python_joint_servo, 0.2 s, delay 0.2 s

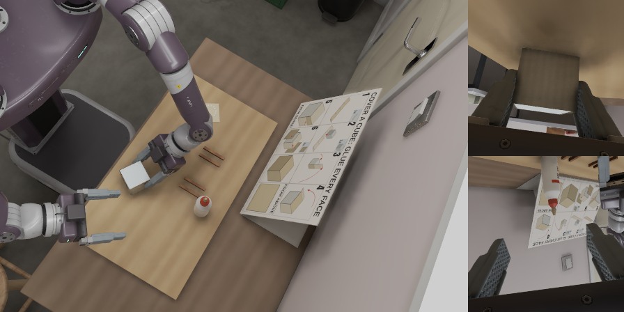R joints 36 13 46 101 -85 -64 17, 473 -243 196, 71 59 -39, -66 75 -6, 88. L joints -17 59 17 69 -127 -61 39, 442 -95 53, -36 -62 -70, 86 -51 1, 63. Torso joints 678. Base. Camera 661 -338 1136, -3 36 -93, 86 48 16
right.servo_j([0.629, 0.230, 0.804, 1.766, -1.477, -1.114, 0.297])
right.gripper.move(0.088)
left.servo_j([-0.305, 1.021, 0.295, 1.207, -2.223, -1.072, 0.683])
left.gripper.move(0.063)
torso.move(0.678)
base.move(0.000, 0.000, 0.000)

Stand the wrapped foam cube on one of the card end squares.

right.servo_j([0.631, 0.229, 0.805, 1.768, -1.478, -1.115, 0.296])
left.servo_j([-0.309, 1.013, 0.296, 1.214, -2.226, -1.064, 0.687])
left.gripper.move(0.054)
